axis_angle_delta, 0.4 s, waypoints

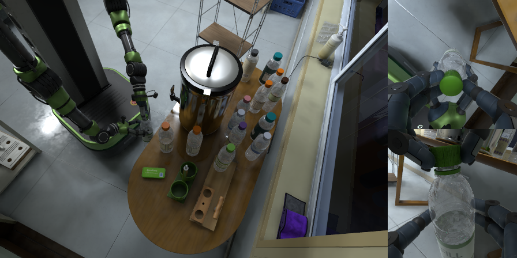R 371 24 352, 68 71 -16, 71 -60 37, 50, tips 0 -33 145, 12 34 146, -12 34 146. L 353 45 426, 29 -22 -93, 71 -60 36, 22, tips 0 20 145, 12 -20 146, -12 -18 145. Base. Camera 867 -315 1435, -24 41 -88, 77 63 9

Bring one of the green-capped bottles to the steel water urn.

right position: 0.0 0.0 0.0; rotation: -0.32 -0.92 -0.22 0.1; gripper: 3.6; thumb: 0.0 1.4 -0.3; index: 0.0 -1.3 -0.2; middle: 0.0 -1.3 -0.3
left position: 0.0 0.0 0.0; gripper: 2.7; thumb: 0.0 0.2 0.0; index: 0.0 -0.2 0.0; middle: 0.0 -0.2 0.0
base: 0.0 0.0 0.0
